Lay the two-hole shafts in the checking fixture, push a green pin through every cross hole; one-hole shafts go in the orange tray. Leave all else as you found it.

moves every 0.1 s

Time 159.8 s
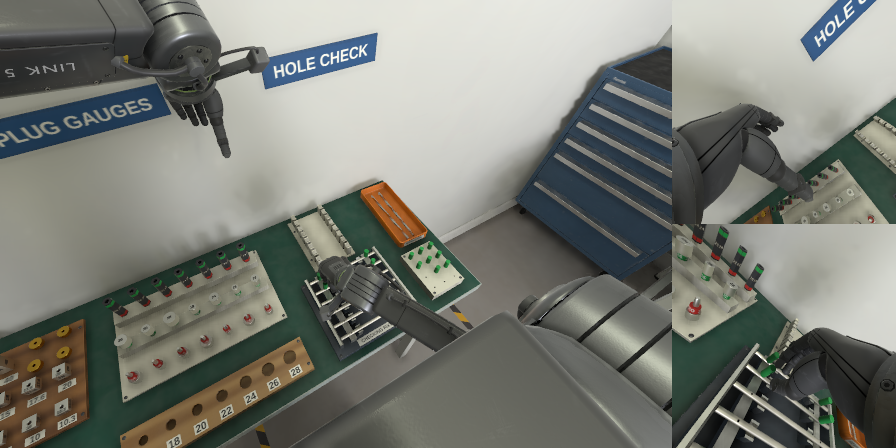C552 R495662334495599511451488586014t512526604i518552605m504552605r492534555l482533550e573621268 L452569351500600500548500412081t513510603i518411604m503410605r489410602l476412586e418514270 E471552

R502515498
R500514499
R500512499i501500501
R501511498
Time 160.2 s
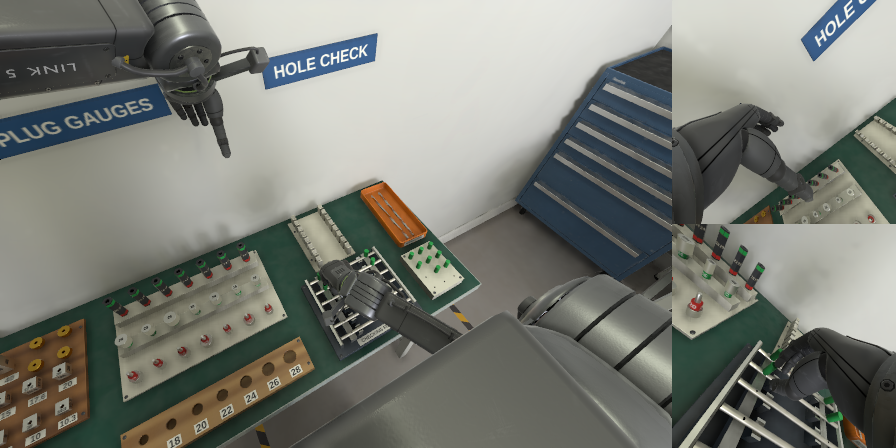C552 R496666335492599513451484586014t512526604i519552604m505553605r492534555l482533550e574621267 L452569352500600500548500412081t513510603i518411604m503410605r489410602l476412586e418514271 E471552

hold
hold
hold
hold
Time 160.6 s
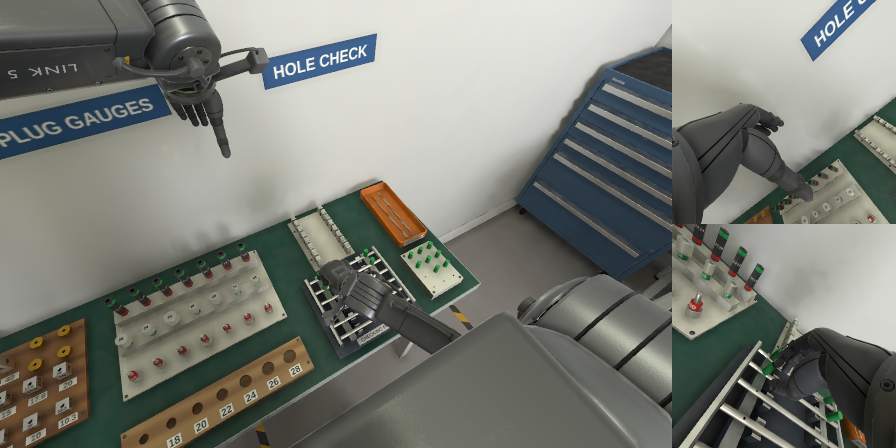C552 R495666335491599514452483586014t512525604i520552605m505553605r492534555l482533550e573621267 L452569352500600500548500412081t513510603i518411604m503410605r489410602l476412586e418514271 E471552

hold
R501507498i501502501
R502503499
R505495500
R510488501498500498500
